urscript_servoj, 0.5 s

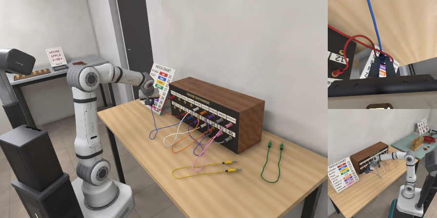R joints 6 5 111 32 39 -57, 589 17 146, 50 29 -82, -50 87 0, 13. Torso joints 290. Base. Camera -424 -698 682, 77 48 -43, 48 -87 -11
servoj([0.1106, 0.0827, 1.9378, 0.5647, 0.6880, -0.9975])
rq_move(225)
set_torso([0.290])
set_base([0.000, 0.000, 0.0000])

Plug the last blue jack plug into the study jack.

servoj([0.1001, 0.0067, 1.9169, 0.2842, 0.6484, -0.4750])
rq_move(240)
set_base([0.000, 0.000, -0.0002])
